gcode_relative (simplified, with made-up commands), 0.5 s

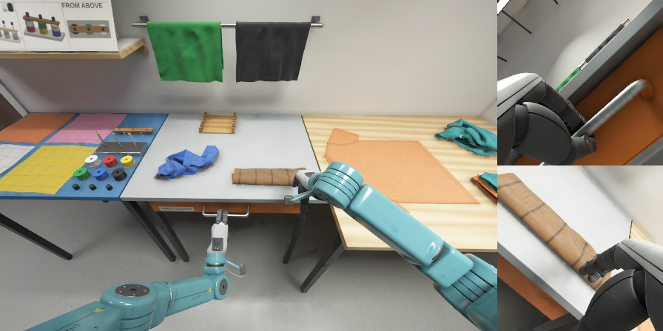R 516 -151 817, 1 0 -100, 100 -1 1, 96, tips 15 -10 124, 21 103 125, 4 104 125. L 548 87 678, 96 0 -27, -27 0 -96, 0, tips 15 -41 123, 19 -50 123, 5 -47 123. Base. Head 0 45. Camera 182 0 1290, 71 0 -71, 0 -100 0

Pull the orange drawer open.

T2 G91 G1 X-29.7 Y0.3 Z-2.0 A0.1 B-1.7 C0.1 S0.0
